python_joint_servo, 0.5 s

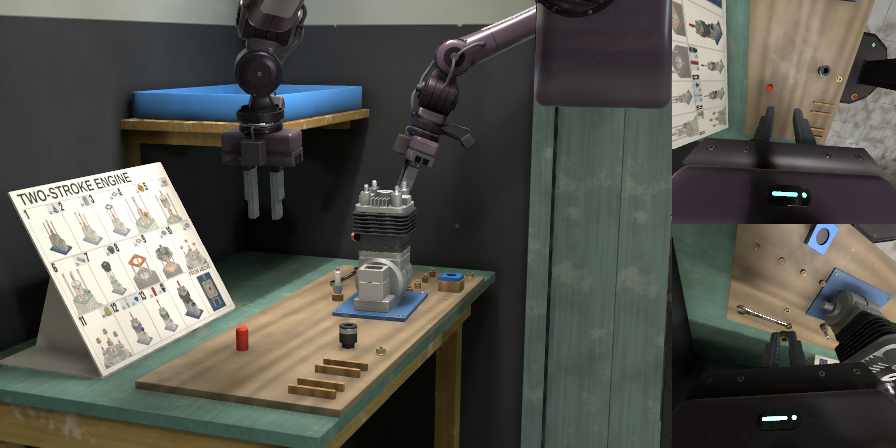R joints 98 83 -123 103 -46 -1 -101, 466 -402 187, 30 16 -94, -48 88 0, 12. L joints 102 28 -120 90 -60 13 -114, 521 118 233, 0 -11 -99, -100 -5 0, 26. Torso joints 856. Base. Camera -91 1473 475, 34 -92 -17, -94 -35 0
right.servo_j([1.710, 1.446, -2.138, 1.794, -0.796, -0.016, -1.767])
right.gripper.move(0.012)
left.servo_j([1.788, 0.491, -2.089, 1.574, -1.051, 0.233, -1.992])
left.gripper.move(0.026)
torso.move(0.856)
base.move(0.000, 0.000, 0.000)

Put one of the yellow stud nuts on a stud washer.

right.servo_j([1.810, 1.536, -2.001, 2.001, -1.130, 0.160, -2.285])
right.gripper.move(0.000)
left.servo_j([1.785, 0.488, -2.091, 1.567, -1.050, 0.235, -1.996])
